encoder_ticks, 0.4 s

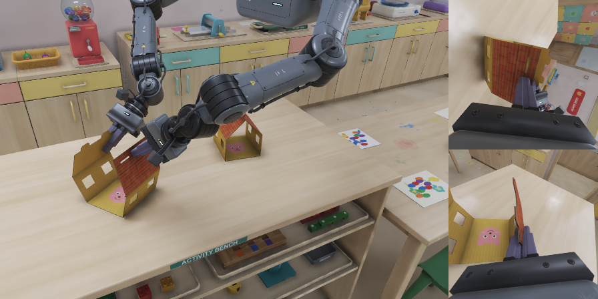R joints 72 12 -108 69 -11 -46 -91, 702 1 887, 84 11 -54, 34 -87 35, 6. L joints 60 29 -50 47 -64 13 -65, 685 163 949, 29 -75 -60, 22 -56 80, 0. Torso joints 452. Base. Camera 1028 816 1419, -58 -61 -54, -73 68 3
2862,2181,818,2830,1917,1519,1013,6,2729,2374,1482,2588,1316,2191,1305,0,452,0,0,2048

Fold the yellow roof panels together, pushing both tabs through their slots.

2864,2080,757,2765,1881,1392,955,5,2763,2315,1448,2535,1330,2164,1313,1,452,0,0,2048
